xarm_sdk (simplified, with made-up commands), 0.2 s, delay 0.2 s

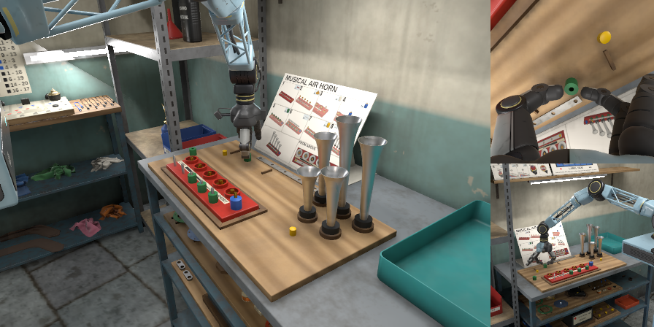R 807 355 45, 0 0 -100, 63 78 0, 29, tips 0 -27 158, 30 122 159, 0 25 160, -30 124 157. Base. Camera 210 -593 523, 48 77 -42, 84 -54 -4
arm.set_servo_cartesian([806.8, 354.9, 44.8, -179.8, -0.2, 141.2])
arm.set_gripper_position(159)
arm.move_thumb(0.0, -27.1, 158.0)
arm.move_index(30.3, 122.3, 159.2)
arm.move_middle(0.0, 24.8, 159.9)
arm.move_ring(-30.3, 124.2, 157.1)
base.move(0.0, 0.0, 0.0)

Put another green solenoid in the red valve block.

arm.set_servo_cartesian([807.0, 355.1, 38.5, -179.9, -0.1, 141.1])
arm.set_gripper_position(110)
arm.move_thumb(0.0, -26.7, 158.0)
arm.move_index(30.3, 125.2, 156.4)
arm.move_middle(0.0, 17.1, 159.9)
arm.move_ring(-30.3, 123.5, 157.8)
